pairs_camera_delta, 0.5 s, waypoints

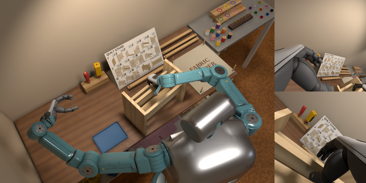R 96 -28 1490, 5 48 88, -58 -70 42, 45, tips 14 17 125, 21 77 126, 4 77 125. L -318 53 1227, 86 -22 46, 49 61 -62, 64, tips 15 -7 124, 21 -86 125, 4 -86 125. Base. Camera 2397, -2 -51 -86

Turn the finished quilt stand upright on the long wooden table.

R: position x=+50 y=-33 z=-66 rotation rx=-0.1 ry=+0.1 rz=-0.1 grip=+1 thumb thumb_x=+1 thumb_y=+0 thumb_z=+0 index index_x=+0 index_y=+0 index_z=+0 middle middle_x=+0 middle_y=+1 middle_z=+0 | L: position x=+0 y=+0 z=+0 grip=-1 thumb thumb_x=+0 thumb_y=+0 thumb_z=+0 index index_x=+0 index_y=-1 index_z=+0 middle middle_x=+0 middle_y=+0 middle_z=+0
